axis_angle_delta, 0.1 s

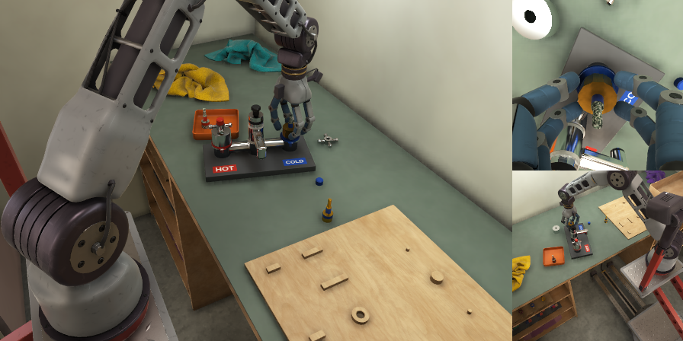R 831 296 83, -1 0 -100, 19 -98 0, 35, tips 18 -26 147, 18 25 146, -18 26 146, -18 -26 147. Base. Camera 348 -484 690, 34 69 -64, 90 -44 -1

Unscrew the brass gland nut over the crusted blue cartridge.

position: 0.0 0.0 0.0; rotation: -0.01 0.00 -1.00 28.4; gripper: 3.5; thumb: 0.1 0.0 -0.1; index: 0.0 0.1 0.0; middle: 0.0 0.0 0.0; ring: 0.0 0.0 0.0
base: 0.0 0.0 0.0
